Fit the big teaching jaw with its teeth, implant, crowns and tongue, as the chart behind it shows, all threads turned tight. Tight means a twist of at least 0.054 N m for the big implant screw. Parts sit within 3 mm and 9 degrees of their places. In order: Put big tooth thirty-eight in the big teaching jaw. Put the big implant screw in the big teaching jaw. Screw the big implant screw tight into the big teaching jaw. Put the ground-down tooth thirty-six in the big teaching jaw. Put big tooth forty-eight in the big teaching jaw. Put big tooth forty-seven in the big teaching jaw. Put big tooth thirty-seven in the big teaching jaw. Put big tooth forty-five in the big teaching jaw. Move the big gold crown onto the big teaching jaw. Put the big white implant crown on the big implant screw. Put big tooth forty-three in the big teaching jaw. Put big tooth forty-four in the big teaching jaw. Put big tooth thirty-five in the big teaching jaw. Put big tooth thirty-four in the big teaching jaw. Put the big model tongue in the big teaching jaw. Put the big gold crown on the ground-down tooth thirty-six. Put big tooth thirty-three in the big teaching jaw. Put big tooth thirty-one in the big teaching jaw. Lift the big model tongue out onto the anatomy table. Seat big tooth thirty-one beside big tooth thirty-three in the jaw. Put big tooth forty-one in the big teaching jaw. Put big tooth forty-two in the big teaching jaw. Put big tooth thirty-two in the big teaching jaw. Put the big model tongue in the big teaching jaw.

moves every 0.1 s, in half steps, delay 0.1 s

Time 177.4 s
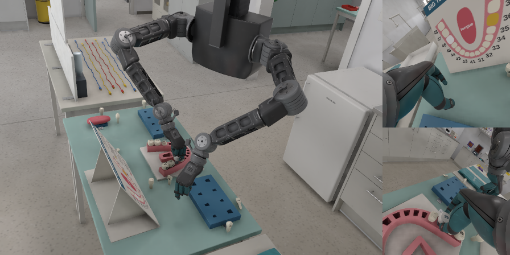C533 R508750566501600499567499425014t515527624i515567625m507545563r490542556e437645629 L513746506499600501558500582027t515482624i515424625m506457574r490460566e602644526

R500510500
R499510498
R500512500
R500512500
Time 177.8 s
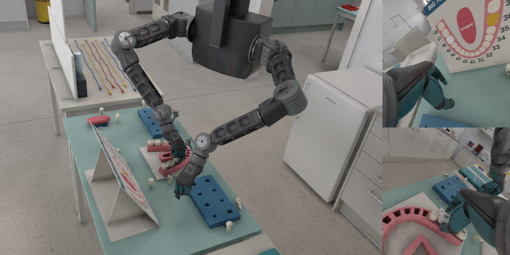C533 R507752566501600499567499425014t515527624i515567625m507545563r490542556e438647629 L513746506499600501558500582027t515482624i515424625m506457574r490460566e602644526

R502512499
R503512501
R503510501
R500500500
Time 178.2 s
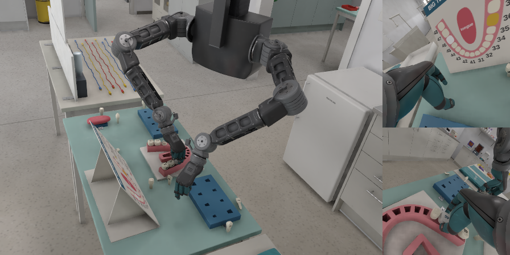C533 R507754566501600499567499425014t515526624i515566625m507545563r490542556e438649629 L512746506499600501558500582027t515482624i515424625m506457574r490460566e602644526

R501498502
hold
hold
hold
